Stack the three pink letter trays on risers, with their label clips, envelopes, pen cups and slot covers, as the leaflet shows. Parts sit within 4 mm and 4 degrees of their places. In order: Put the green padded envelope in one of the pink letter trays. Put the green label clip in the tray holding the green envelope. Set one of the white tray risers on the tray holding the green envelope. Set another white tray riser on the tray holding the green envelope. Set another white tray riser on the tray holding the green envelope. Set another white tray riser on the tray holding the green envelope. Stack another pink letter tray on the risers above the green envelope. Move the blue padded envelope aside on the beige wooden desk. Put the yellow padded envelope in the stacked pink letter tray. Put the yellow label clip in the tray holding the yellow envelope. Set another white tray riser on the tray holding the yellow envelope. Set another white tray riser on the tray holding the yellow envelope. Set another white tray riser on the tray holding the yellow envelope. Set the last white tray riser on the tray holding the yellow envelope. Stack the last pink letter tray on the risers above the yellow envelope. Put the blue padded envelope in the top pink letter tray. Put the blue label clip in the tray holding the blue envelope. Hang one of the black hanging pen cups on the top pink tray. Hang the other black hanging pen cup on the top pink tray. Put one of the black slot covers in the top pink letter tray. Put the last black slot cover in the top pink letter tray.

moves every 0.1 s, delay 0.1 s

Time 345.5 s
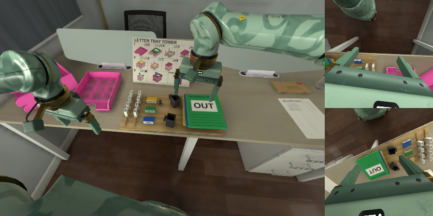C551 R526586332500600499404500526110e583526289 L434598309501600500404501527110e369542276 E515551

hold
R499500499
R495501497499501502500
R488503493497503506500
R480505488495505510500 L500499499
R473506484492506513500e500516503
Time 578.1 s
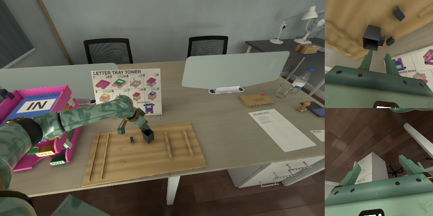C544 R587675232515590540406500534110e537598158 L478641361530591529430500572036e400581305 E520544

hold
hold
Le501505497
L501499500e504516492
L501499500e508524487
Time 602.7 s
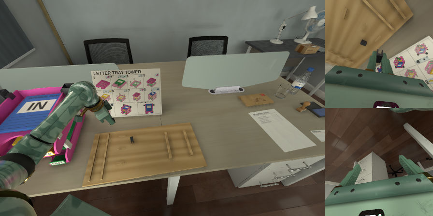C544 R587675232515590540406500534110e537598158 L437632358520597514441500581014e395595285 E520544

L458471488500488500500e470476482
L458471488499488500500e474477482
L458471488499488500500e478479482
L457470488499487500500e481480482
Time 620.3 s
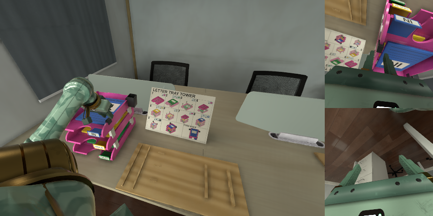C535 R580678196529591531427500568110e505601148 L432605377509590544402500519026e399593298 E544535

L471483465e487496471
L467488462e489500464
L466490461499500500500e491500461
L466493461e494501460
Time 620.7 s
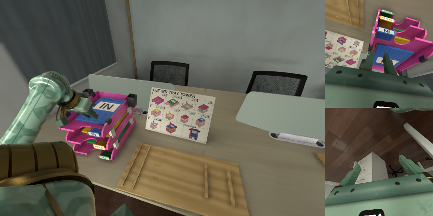C535 R580678196529590531427500568110e505601149 L419595362509589544402500519026e393591286 E544535

L466496461e497501459
L469498465e500502463
L475499472e502501471
L485500483e501501482
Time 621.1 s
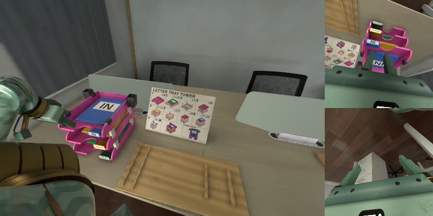C535 R580678196529590531427500568110e505601149 L405592345509589544402500519026e392592270 E544535

L494501493
hold
hold
hold
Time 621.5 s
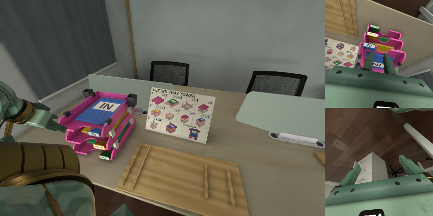C535 R580678196529591531427500568110e505601149 L401592340509590544402500519026e392592265 E544535

hold
hold
hold
hold
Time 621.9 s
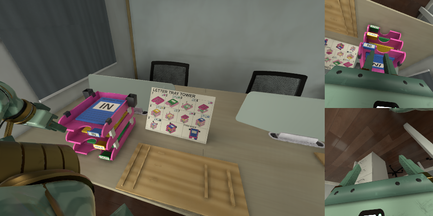C535 R580678196529590531427500568110e505601149 L401592340509590543402500519026e392592265 E544535

hold
hold
hold
hold
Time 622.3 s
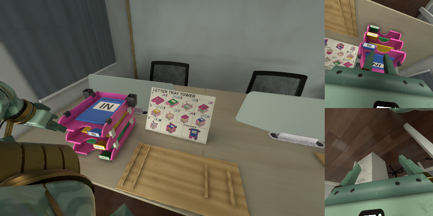C535 R580678196529590531427500568110e505601149 L401592340509590543402500519026e392592265 E544535

done
